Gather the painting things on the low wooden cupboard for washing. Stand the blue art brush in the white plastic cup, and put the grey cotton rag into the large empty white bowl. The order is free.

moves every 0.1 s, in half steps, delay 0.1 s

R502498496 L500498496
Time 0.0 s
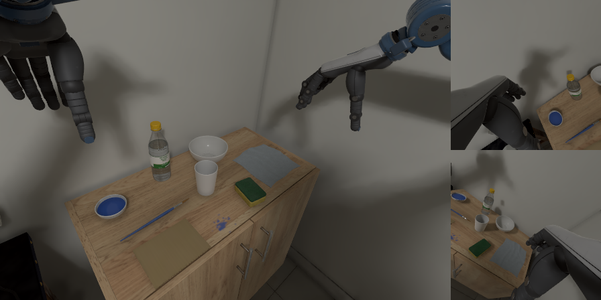C535 R577564396500600500432500574136t521485675i530648677m506649678r482650673l460647646e698541339 L434548345500600500567500426136t522515675i530351677m506351678r482350673l460353646e421536225

Li499500500m500502500
Li497500500m500528498r500515502l500503502
Li494500500m500562479r500559491l502532509
Li493500499m502578446r502584458l508576494
Lm503557439r504572424l510587455
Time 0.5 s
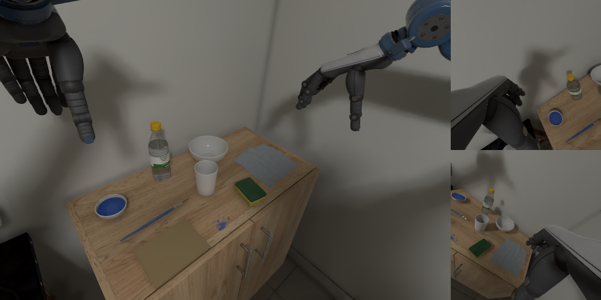C535 R577564396500600500432500574136t521485675i530648677m506649678r482650673l460647646e698540339 L434548345500600500567500426111t522516675i524353677m506414656r483409662l463390655e421536225

Lm503525455r502534433l507555431
Lm501505482r501507463
Lm500502491r501500491l499499478
Li500499500m500500494r501500497l501499495
R496508505t500503501i500497501m500496500r500496500l500497501 Lt500497501i500502500m500500495
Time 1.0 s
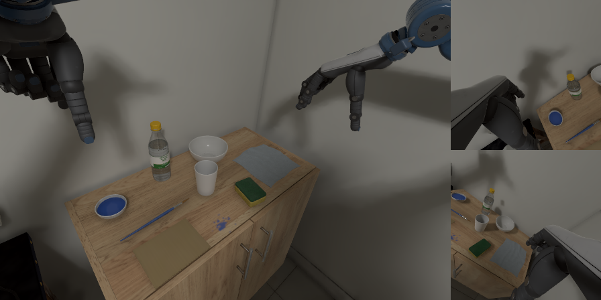C535 R577564396500600500432500574136t521485675i530648677m506649678r482650673l460647646e698540339 L434548345500600500567500426097t521516675i522357678m508439608r486443595l469445586e421536225

R483526519t500507501i500493501m500493500r500493500l500495503 Lt500493501i500506500
R477538529t500510501i500490501m500490500r500490500l500493504 Lt500490501i500509500l500500499
R476540531t500511500i500490500m500489500r500490500l500494503 Lt499489501i499509500
R476538531t500510500i500490500m500489500r500489500l501494503e472372503 Lt499490500i499510500
R475540533t500510500i500490500m500489500r500489500l501494503e461392509 Lt500489500i500510500
